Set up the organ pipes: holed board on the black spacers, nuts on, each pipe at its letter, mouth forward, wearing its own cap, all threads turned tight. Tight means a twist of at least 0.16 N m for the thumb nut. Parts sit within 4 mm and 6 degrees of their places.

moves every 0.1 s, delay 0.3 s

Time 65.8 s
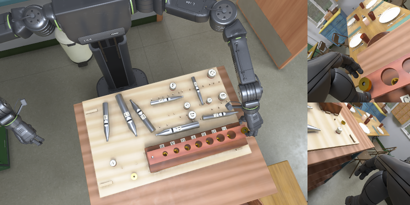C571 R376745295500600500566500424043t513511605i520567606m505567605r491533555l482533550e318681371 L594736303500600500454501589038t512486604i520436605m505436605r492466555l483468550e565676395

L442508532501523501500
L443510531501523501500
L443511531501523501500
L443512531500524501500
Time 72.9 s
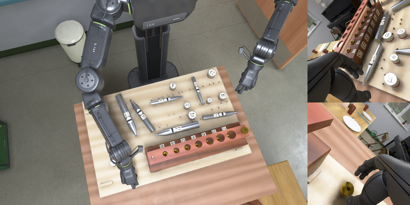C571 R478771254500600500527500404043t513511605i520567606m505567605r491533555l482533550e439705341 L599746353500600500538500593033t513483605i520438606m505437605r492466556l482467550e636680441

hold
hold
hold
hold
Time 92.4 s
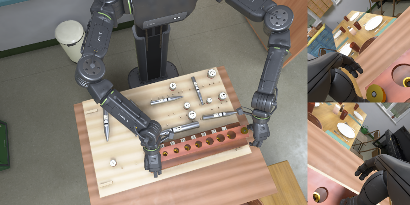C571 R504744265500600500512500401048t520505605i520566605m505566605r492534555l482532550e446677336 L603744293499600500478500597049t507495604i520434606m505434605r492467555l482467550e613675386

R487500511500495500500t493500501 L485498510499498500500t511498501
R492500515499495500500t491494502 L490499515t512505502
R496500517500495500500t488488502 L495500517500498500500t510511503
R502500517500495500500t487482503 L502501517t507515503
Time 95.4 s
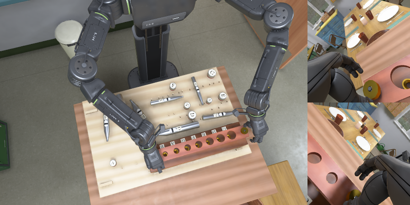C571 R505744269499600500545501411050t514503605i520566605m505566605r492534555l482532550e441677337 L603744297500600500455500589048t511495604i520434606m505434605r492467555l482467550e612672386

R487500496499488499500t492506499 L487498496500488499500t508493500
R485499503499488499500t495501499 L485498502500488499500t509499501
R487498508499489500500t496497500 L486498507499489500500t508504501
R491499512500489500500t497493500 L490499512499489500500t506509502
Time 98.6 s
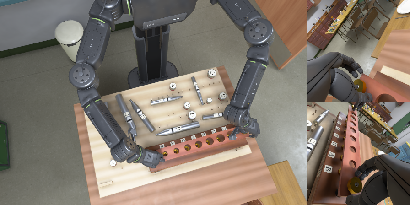C571 R500745273500600500598500480040t512513604i520566605m505566605r492534555l482532550e438690338 L598745298499600500402499520041t513488605i520434606m505434605r492467555l482467550e594674373

R514499507
R514499509
R514499507t502508500
R516499503t503511500
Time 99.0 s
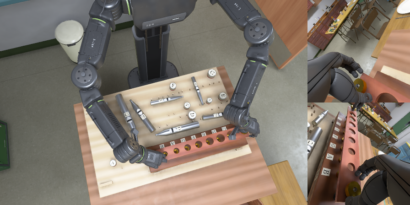C571 R503745273500600500598500480044t512509604i520566605m505566605r492534555l482532550e441690338 L598745298500600500402500520041t513488605i520434606m505434605r492467555l482467550e595674373

R516499498t502514500
R513499492t499517499
R510499488t495518499
R509500484t492515499
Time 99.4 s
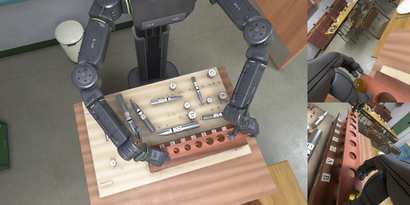C571 R506745274500600500598500480050t514503604i520566605m505566605r492534555l482532550e441690337 L597744298500600500402500520041t513488605i520434606m505434605r492467555l482467550e595674373

R509500481t491512499
R498500482t489505499
R484499486t497495500
R473498497t499491501
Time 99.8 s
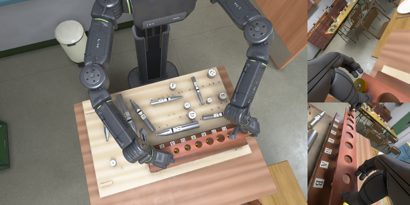C571 R510744271500600500598500480035t520518604i520566605m505566605r492534555l482532550e449691336 L598745299499600500402499520041t513488605i520434606m505434605r492467555l482467550e594675373

R469498508e472497501
R474499520t501495501
R482500527
R491499523
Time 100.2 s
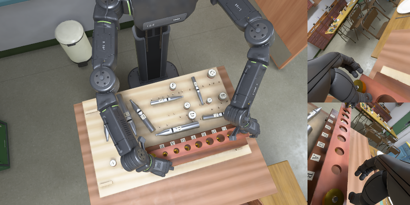C571 R507745265500600500598500480035t511518604i520566605m505566605r492534555l482532550e455691336 L598745298499600500402499520041t513488605i520434606m505434605r492467555l482467550e595674373

R497499515
hold
hold
hold
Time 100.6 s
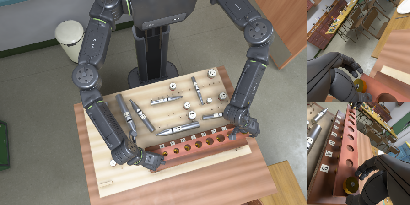C571 R500745272500600499598500480040t512513605i520566605m505566605r492534555l482532550e440689338 L598745298500600500402500520041t513488605i520434606m505434605r492467555l482467550e595674373

hold
R499499502t501506500i500495500m500495500 L500498507t500495500i500506500m500505500
R499498503 L500498511e504494503
Ri500495500m500495500 L500498511t500495500i500506500m500505500e503494502
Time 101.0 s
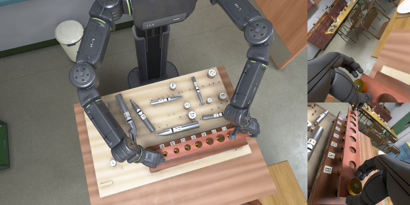C571 R500745273500600500598500480040t512513605i520566605m505566605r492534555l482532550e438689338 L598745298499600500402499520041t513488605i520434606m505434605r492467555l482467550e595674373

Rt500505500i500495500m500495500 Lt500496500i500507500m500505500e500497500
Rt500505500i500495500m500495500 Lt500496500i500507500m500505500
Rt500505500i500495500m500495500 Lt500495500i500505500m500505500
Rt500502499i501500500m501500500 Lt500495500i499501499m501500500
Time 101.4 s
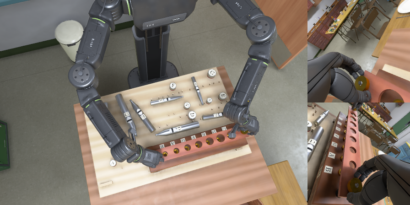C571 R500744273500600500598500480029t513518605i520561605m505560605r492534555l482532550e438689338 L598744301500600500402500520031t513483605i520440606m505439605r492467555l482467550e596672374

Rt500507498i500499499m500498499 Lt500496499i499505498m500501499
Rt501512497i499497499m500496498r500500498l500501498 Lt500492498i499507498m500504499r500499499l500500499
R500499501500502500500t501513497i499494499m500494498l501500498 L500499501500502500500t501488497i499510498m499507498r500500497l500500498
R500499501500515500500r500500497l501500498 L501499501500514500500
R500499501500531501500l501500498 L501499501499527500500r500500498l501500498
R500499502499542500500t501513497r500500498 L500499502499537500500m500505498r500500498l501499498
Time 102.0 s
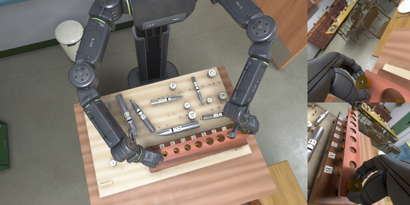C571 R500744273500600500598500480025t513521604i520558605m505558605r492534555l482533549e438689338 L598744301500600500402500520025t513480605i521443606m505442605r492466555l482467549e596672374

R500499502499547500500r500500498l500500498e487473503 L500499502499539500500t501488497r500500498
R500499502499549499500t504512497m499494498r500500498l500500498 L500499502500529500500e521503514
R500499502499549499500 Lm500504499r500500498l500500498
R500499501499549499500t506508499i499496499m499495499r500500498l500501498 Lt499492498i499507498m500502499r500500498
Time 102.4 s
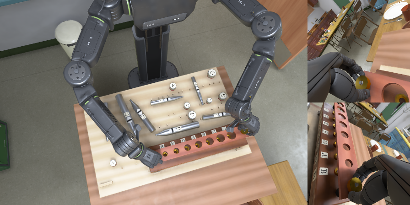C571 R500745273499600500589501454024t511521604i520557605m506558605r492534552l483533546e433686339 L598744301500600500410500543024t513480605i521444606m505444605r492466552l482467547e602670378

R500498501499547499500 L499499501l500500498
R499498500499535499500t507508498m500494498 Lt499490497r500499498
Rt506509498i498495499r499501499l500501499 Lt499488497m500503499l500499499
Rt507511497 Lt500487497i498508498
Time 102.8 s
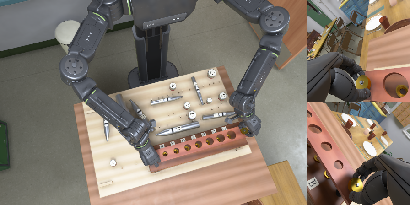C571 R500745273499600500551501414023t510522604i521557605m505558605r492534550l482533544e433677339 L598744301500600500423500564024t514480605i521444606m505444605r492466549l482466545e607670382

Rt507512497i498494498 Lr500499499l500499499
Rr500501499l500501500
Lt500490498i499508498r500499500
Rt504506499i500497499m500498499 Lt500495499i500504499m500502499
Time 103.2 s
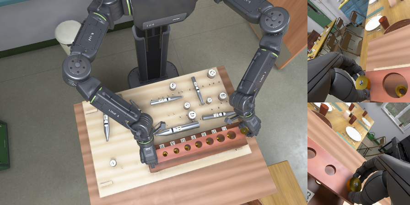C571 R499745273500600500524500403023t511521604i520558605m505557605r492534548l482534543e435676339 L598744301500600500423500564024t512480604i520444606m505444605r492466548l482465543e607671382

Rt500501500i500500501m500500501r500499501l500499500 Lt500499500i501500500m500501500r500501500
Rt500499500i500501500m500501500 Lt500501500i500499500m500499500r500501500
Rt500498500i500502500m500502500 Lt500501500i500498500m500498500
Rt501498500i500502500m500502500 Lt500502500i499498500m500497500
Rt501498500i500503500m500503500 Lt500503500i500497500m500497500
Rt501496500i500504500m500504500r500500502l501499502 Lt500505500i500494500m500496500r500500502l500501501
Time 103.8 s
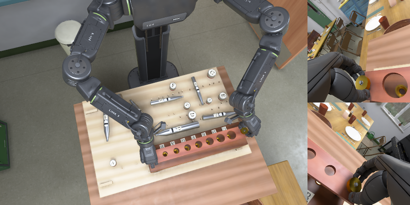C571 R500744273500600500523500403026t510520604i520559605m505558605r492534548l482534543e435676339 L598744301500600500423500564027t513481604i520442606m505442605r492466547l482465543e607671382

Rt501497500r500499502 Lt500503500m500496500r500501505l500502504
Rt501497500r500500504l501499505 Lt500501500i500497499r500501504l500501503
Rt501499500m500501500 Li500500499m501499500l501502503
Rm500501500r500500503 Lr500500502l501501504
Rt501500500l500500502
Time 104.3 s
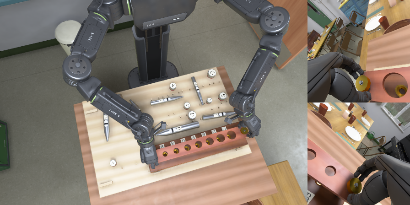C571 R500744273500600500523500403034t511516604i520563605m505562605r492534550l482533544e435676339 L598744301500600500423500564036t512485604i520436606m505438605r492466549l482466544e607671382

R500499502500489500500r500500502 L500499502500507500500r500500502
R500500502500469500500 L500499502500520500500r500500502
R500499502500460500500l500500501e491504503 L500499502500525500500
R499498501499470499500r500500501 L500499502499520500500
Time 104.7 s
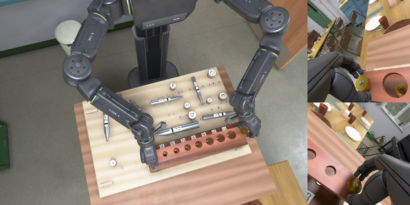C571 R500744273500600500523500403036t512515604i520564605m505564605r492534554l482533548e435676339 L598744301500600500423500564036t512485604i520436605m506436605r492467553l482468549e607671382

Lr500500501
L500499501
hold
R500500501
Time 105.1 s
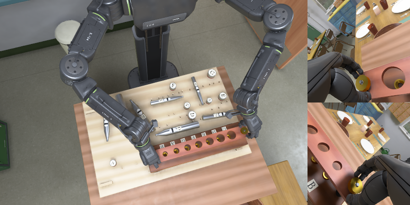C571 R500744273499600500555501417036t513515604i520564605m505564605r492534555l482533550e432677340 L598744301500600500439500579036t512485604i520436605m506436605r492467555l482467550e611671385

hold
hold
hold
R500500502
hold
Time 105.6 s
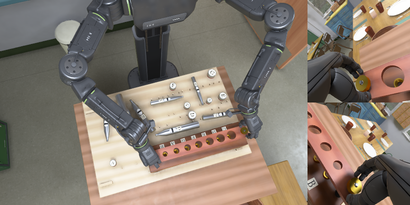C571 R500744273500600500558500419036t513515604i520564605m505564605r492534555l482533550e432677340 L598744301500600500442500581036t512485604i520436605m506436605r492467555l482467550e612671386

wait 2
Rt500502500i500498500m500498500 Lt500498500i500502500m500502500
Rt500505500i500495500m500495500 Lt500495500i500504500m500505500
Ri500495500m500495500 Lt500495500i500504500
Rt500505500i500495500m500495500 Lt500495500i500504500m500505500
Rt500504500i500495500m500495500 Lt500496500i500504500m500505500
Rt500499500i500495500m500495500 Lt500501500i500504500m500505500
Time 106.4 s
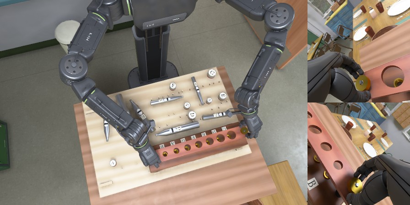C571 R500745273500600500558500419032t513517604i520562605m505562605r492534555l482533550e432677340 L598744301500600500442500581033t512483604i520438605m506438605r492467555l482467550e612671386

Rt500505499i499497499m500497499 Li500502500m499500500
Rt502518495i499492498m500493497r500500498l500500498 Lt501488497i499504499m499505498r499499499
Rt503530489i498487496m499488494 Lt502475492i498509497m499510495r500500498l500500498
Rt504532487i498486495m499486494r500500497l501500498 Lt503471489i498512496m500513494r500500497
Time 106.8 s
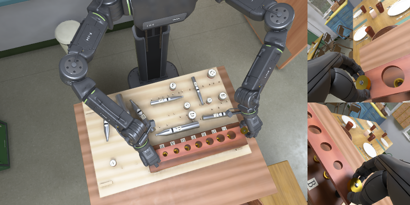C571 R500745273500600500558500419025t513519605i520557606m505557606r492534555l482533550e432677340 L598744301500600500442500581026t512481605i520443605m506443606r492467555l482467550e612671386

Rt503532486i497483494m500484493l501501498 Lt502478493i499510497m500510496
Rt503531487r500500498 Lr500500498l501500498
Rr500500498l500500498 Lr500500498
Rr500500498l500500498 Lr500500498l501500498
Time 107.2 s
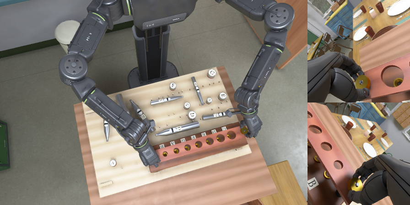C571 R500745273500600500558500419021t513522604i520556605m504556605r492534553l482533548e432677340 L598744301500600500442500581022t513478604i520443605m505444605r492467553l482467548e612671386

hold
Rr500500498l500500498 Lr500500498l500500498
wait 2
Rr500501498l500501499 Lr499499499l500499499
hold
L500499501500501500500
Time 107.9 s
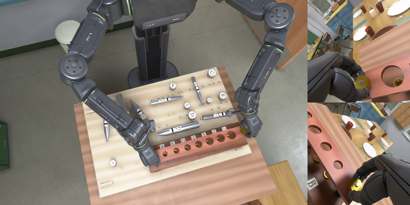C571 R500745273500600500558500419022t513522604i520556605m506556605r492534549l482534544e432677340 L598744301500600500442500581022t513478604i520443605m505444605r492467549l483467544e612671386

R500498502500508500500 L500499501500508500500
R500498502500517500500 L500499501500517500500r500499499l500499499
R500498502500524500500r499501500l500501499 L500499502500524500500t502475491i498511497m500511496e508499508
R500498501499527500500 L500499502500528500500t502472489i498512496m500512495
R499499501499529500500t507531487 L500499501500529500500t502469487i498514495m500514494r500499499
R498498501499528500500 L500499501499528500500
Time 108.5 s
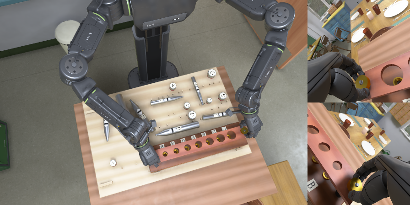C571 R500745273500600500552500415022t511522604i520556605m506557605r492534547l482534543e432677340 L598744301500600500448500586022t513478604i520443605m505444605r491466548l482466544e613671387

R498498501500521500500t512531487i498485495r500501499 L500499501499520500500t500473489i498513496m500512495r500499499
Lt501470487i498514495m500513494
Rt514531486m497482492
Lt500470487
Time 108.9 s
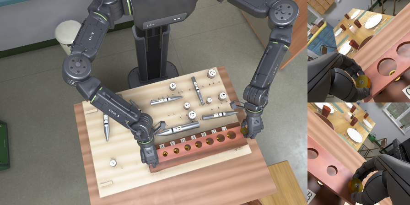C571 R500745273500600500523500403021t506523604i520555605m507557605r491535547l482535542e435676339 L598744301500600500478500598021t514478604i520443605m505445605r492465547l482465543e616671390

Rt515532486
hold
hold
Rt515532486i496484494
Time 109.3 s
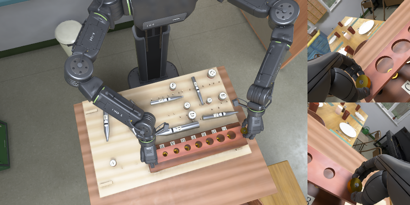C571 R500745273500600500513500401021t507523604i522555605m507557605r491536547l482535542e437676338 L598744301500600500488500599021t514478604i520443605m505445605r492464547l482465543e617672391

R499498501
hold
Lt499470488m500513495
hold
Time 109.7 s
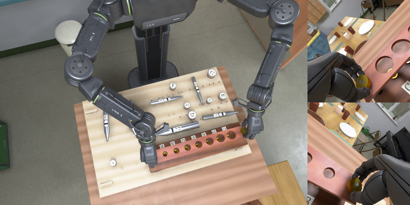C571 R500745273500600500513500401021t509522604i522555605m506557605r491536547l482535542e437676338 L598744301500600500488500599021t514478604i520443605m505445605r492464547l482465543e617672391

Rt514533485
hold
hold
Rt508519494i498490497m499491496
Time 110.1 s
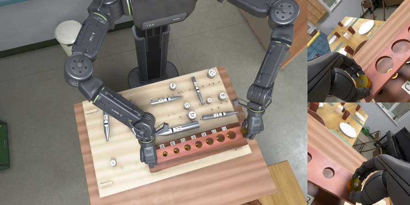C571 R500745273500600500514500401021t510522604i521556605m506556605r491536547l482535542e437676338 L598744301500600500488500599021t514478604i520444605m505445605r492464547l482465543e617672391

Rt500502500i500499500m500499500 Lt499470487
Rt499499500i500501500m500501500
Rt500499500i500501500m500501500
Rt501499500i500502500m500502500
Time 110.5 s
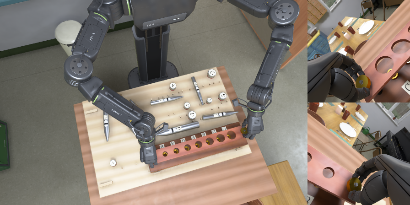C571 R499745273500600500514500401022t511522604i521556605m506556605r491536547l482535542e437676338 L598744301500600500488500599021t513478604i520444604m505445605r492464547l482465543e617672391

Rt501498500i500502500m500502500
Rt502493500i499507500m500507500r500500501l500499501
R500499501t502494500i499505500m499505500r500498505l500498504
Rt501497500r500499504l500499503
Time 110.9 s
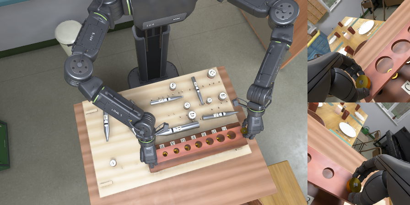C571 R500744273500600500513500401027t510519605i522558606m506559606r491536547l482535542e437676338 L598744301500600500488500599021t513478604i520444604m505445605r492464547l482465543e617672391

Rt501500500r500499503l501499505
Ri499500500r500498503
Rr500498503l500500502
R500499502500494500500l500500501
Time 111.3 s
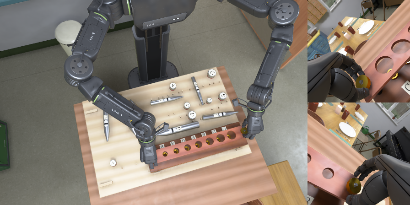C571 R500744273500600500513500401037t512514605i521564606m505564606r491535551l481534545e437676338 L598744301500600500487500599021t513478604i520444604m505445605r492464547l482465543e617672391

R500499502500481500500r500500502l500500501e494498502
R500499501500469500500
R499499501500461500500r500501501
R500499501499464500500r500501501l500500501
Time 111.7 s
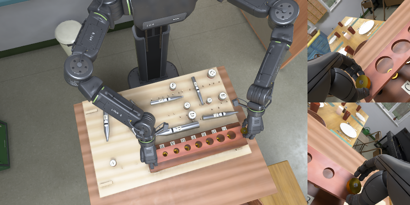C571 R500744273500600500517500401037t513514605i520564606m505564606r491533554l482533548e437676338 L598744301500600500487500599021t513478604i520444604m505445605r492464547l482465543e617672391

R499499500499477499500
hold
hold
R500499502500499500500
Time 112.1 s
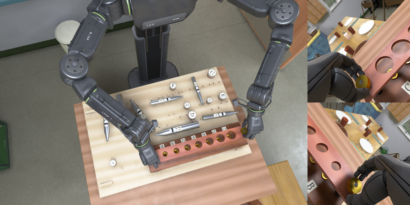C571 R500744273499600500554500416037t513514605i520564606m505564606r491534555l482533550e433676339 L598744301500600500487500599021t513478604i520444604m505444605r492464547l482465543e617672391

R500499502
hold
Rt500503500i500497500m500497500
Rt500505500i500494500m500494500
R501501502t500505500i500494500 Lt499470487
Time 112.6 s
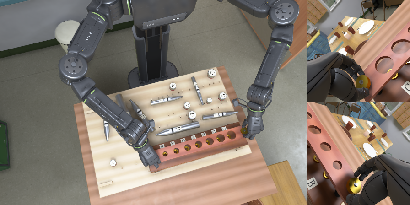C571 R500744273500600500559500419037t513514605i520564606m505564606r491534555l482533550e432677340 L598744301500600500487500599021t513478604i520444604m505444605r492464547l482465543e617672391

Rt500505500i500493500m500494500
Rt500505500i500493500m500494500
Rt500501499i500498499m500498499
Rt501512497i499493498m500494497r500500499l501500499
Rt502524492i498488496m499489495r500500497l501500498
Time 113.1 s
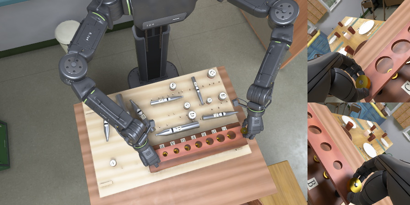C571 R500744273500600500559500419026t513519605i520558606m505558606r491534555l482533550e432677340 L598744301500600500487500599021t512478604i520444604m505444605r492464547l482465543e617672391

Rt504532487i498483494m499484493
Rl500500498
Ri498482493m500484493r500500498l500500498
Rt502530488i497482494r500500498
R500499502500501500500r500500498l501501498
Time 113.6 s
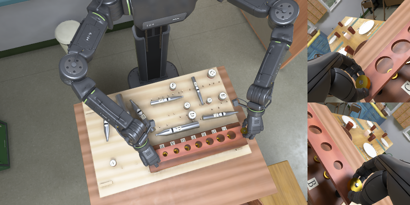C571 R500744273500600500559500419022t513522604i520556606m505557605r492534553l482533548e432677340 L598744301500600500487500599021t512478604i521444604m505444605r492464547l482465543e617672391

R500499502500509500500
R500499502500518500500t502531487r500500498l500500498
R500499502500526500500e510494497
R500499501499528500500
R500499501499522500500t506530487r500501498l500501498
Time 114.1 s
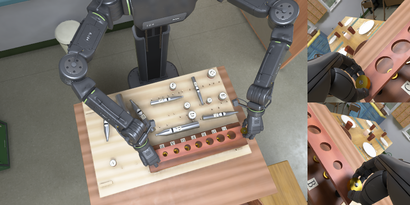C571 R500744273500600500556500417022t513522604i520556606m505556605r492534551l482534545e432677340 L598744301500600500487500599021t512478604i520444604m505444605r492464547l482465543e617672391

hold
Rt510530487
hold
Rt512530487m499483493r500501500
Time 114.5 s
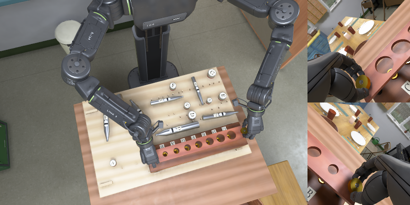C571 R500745273500600500531500405021t507522604i521555605m505557605r492534549l482534544e435675339 L598744301500600500487500599021t512478604i521444604m505444605r492464547l482465543e617672391

hold
Rt507518495i498491497m500490497 Lt499483495i498508498m500508497
Rt500502500i500499500m501499500r500499500 Lt500498500i500501500m500501500
Rt500499500i500501500m501501500 Lt500501500i500499500m500499500
Rt500499500i499502500m500501500 Lt500501500i500499500m500498500
Rt500499500i499502500m500502500 Lt499501500i500498500m500498500
R499499501t500498500i500502500m500502500 Lt499502500i500497500m500497500
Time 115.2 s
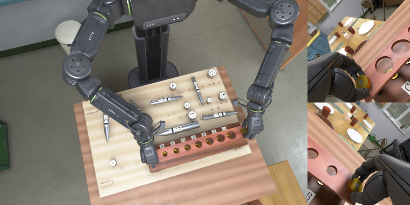C571 R500744273500600499527499404022t507522604i522555605m505557606r492535548l482535543e435675339 L598744301500600500487500599023t512479604i520443605m505444605r492464547l482465543e617672391

Rt503492500i500508500m500507500r500500503l500500502 Lt499508499i500491500m500492500r500501502l500501502
Rt504492500i499510499m500507499r500499503l500499503 Lt500507500r500502505l500501505
Rt505495500i499507499m500505499r500500505l500498505 Lt501505500i499496500r500501504l500501504
Ri499502500r500500504l500499503 Lt501501500l500500502
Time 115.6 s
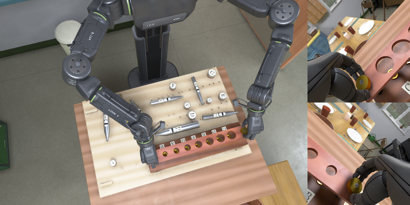C571 R500744273500600499527499404027t506519604i521558606m506560606r492534548l482535543e435675339 L598744301500600500487500599028t512481605i521441605m505441605r492464547l482465543e617672391

Rr500500502l500500503 Lr500500502l500500501
Rr500500503l501500503 Ll500500501
hold
Lr500500502l500500501
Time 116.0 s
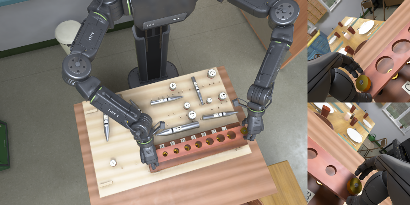C571 R500744273500600499527499404041t511513604i520567605m506566605r492534552l482533547e435675339 L598744301500600500487500599041t512488604i520434605m505434605r492466551l482467547e617672391

Ll501500501
Lr500500502
L499498502l500500501
R500497502 L499497502r500500501l500500501
hold
R499497502 L500497501
